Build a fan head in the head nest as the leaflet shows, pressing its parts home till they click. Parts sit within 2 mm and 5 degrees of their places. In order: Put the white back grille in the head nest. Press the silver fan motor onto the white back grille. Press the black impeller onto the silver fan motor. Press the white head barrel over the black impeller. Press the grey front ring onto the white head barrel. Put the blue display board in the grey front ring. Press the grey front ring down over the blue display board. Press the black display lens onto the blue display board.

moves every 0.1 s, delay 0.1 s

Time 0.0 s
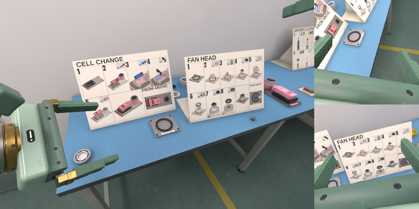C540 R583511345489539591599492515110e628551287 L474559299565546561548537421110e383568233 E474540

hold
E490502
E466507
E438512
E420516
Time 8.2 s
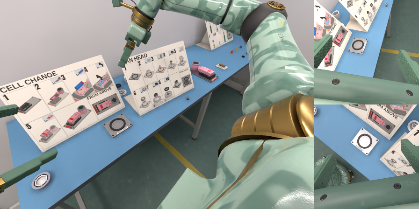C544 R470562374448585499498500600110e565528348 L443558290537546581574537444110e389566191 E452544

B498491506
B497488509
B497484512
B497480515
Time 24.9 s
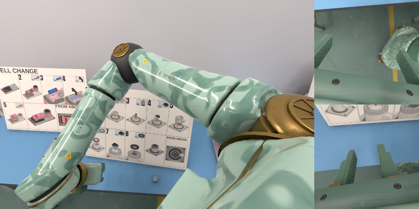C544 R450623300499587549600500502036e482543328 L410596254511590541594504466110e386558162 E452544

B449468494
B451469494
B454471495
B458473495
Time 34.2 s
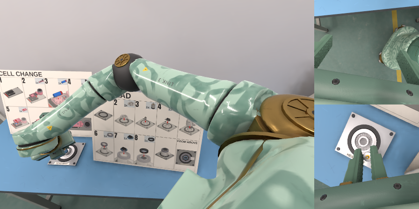C544 R409629322471588538579499561014e485550327 L410596254511590541594505466110e389558162 E452544

R491514507500490501500
R497509501
R499502500
hold
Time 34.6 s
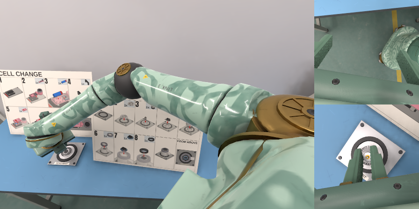C544 R404634327466588534570500571014e485555326 L410596254511590541594505466110e389558162 E452544

hold
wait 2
R501502499
R501505499
R501507500
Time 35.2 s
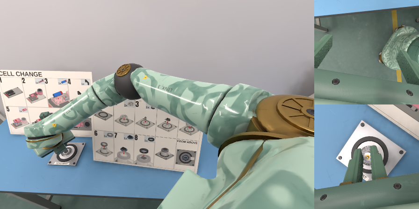C544 R404635327466588534570500571014e485555326 L410596254511590541594505466110e389558162 E452544

R500506500
R500506500
R500507499
R501507499
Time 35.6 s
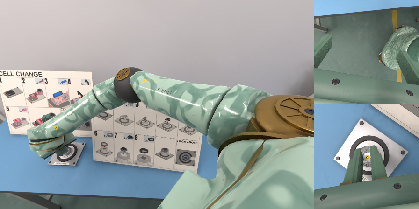C544 R404638327466588534570500571014e485557325 L410596254511590541594505466110e389558162 E452544

R501507500
R500507501
R500507500
R501510500
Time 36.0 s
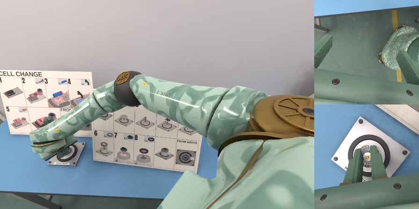C544 R403640327465587534570500571014e484559325 L410596255510590542594505466110e389558162 E452544

R501513500
R501513500
hold
hold
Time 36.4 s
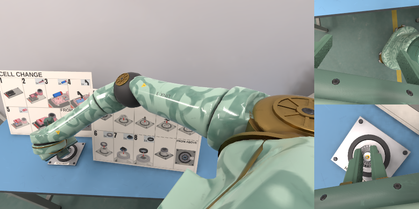C544 R403640327465587535570500571014e484560325 L409596255510590542594505466110e389558162 E452544

R501506500
R501500500498500499514
R501499500
hold
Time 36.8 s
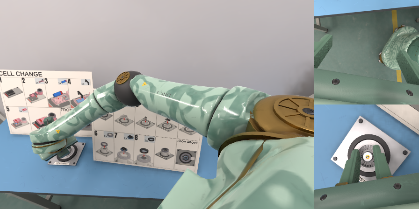C544 R404640326466588534570500571028e485559324 L410596254511590541594504466110e389558162 E452544

hold
hold
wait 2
R501486500
R502472500500500500508
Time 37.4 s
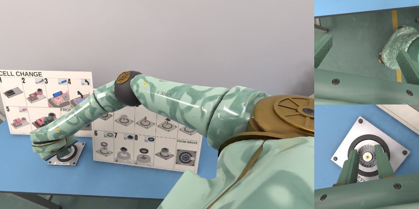C544 R404640327466588534570500571028e485559325 L410596254511590541594505466110e389558162 E452544

R507459502500503500500
R514451504500506499500
R521449506501509499500
R527451509501511500500e516459515
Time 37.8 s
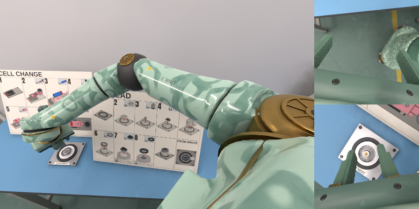C544 R408621328468588536574500567036e489544332 L410596254511590542594504466110e389558162 E452544

R532454511501513500500
R535455512500514499500
R537458512500515499500
R538459513500515499500
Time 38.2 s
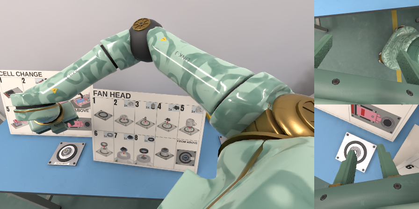C544 R422601333474587542586500552036e499528338 L410596254511590542594504466110e389558162 E452544

R540461515500515499500
R541462516500515499500
R542465518500514499500
R544467520499513499500
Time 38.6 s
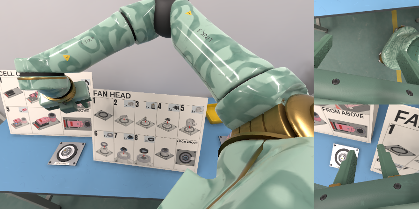C544 R438585339484587546595501532036e513517343 L410596254511590542594504466110e389558162 E452544

R545472523499512499500
R546478526498510499500
R547487529497509498500
R547496531497509498500
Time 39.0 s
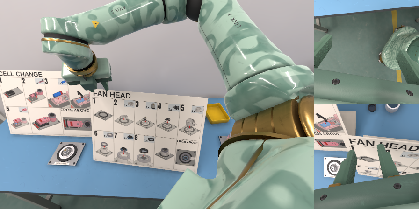C544 R458574350491588546599501517036e532513347 L410596254511590542594504466110e389558162 E452544

R546505532497508499500
R544513531497508499500
R543520529497510499500
R543525528498511500500
